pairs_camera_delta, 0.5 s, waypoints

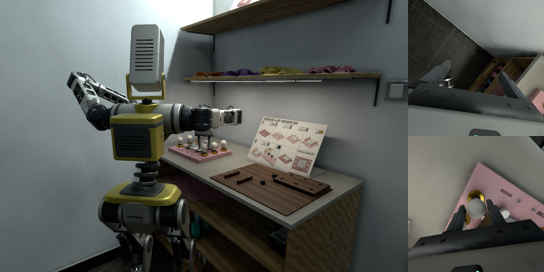R 1 69 1509, 1 98 22, -99 -3 15, 48. L -464 11 1416, -29 88 37, 48 -20 86, 110. Base. Camera 493, -1 -97 -22

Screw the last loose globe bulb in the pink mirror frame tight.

R: position x=+0 y=+0 z=+0 rotation rx=-0.3 ry=-32.1 rz=-7.4 grip=-4 | base forward=+0 left=+0 turn_left=+0.0
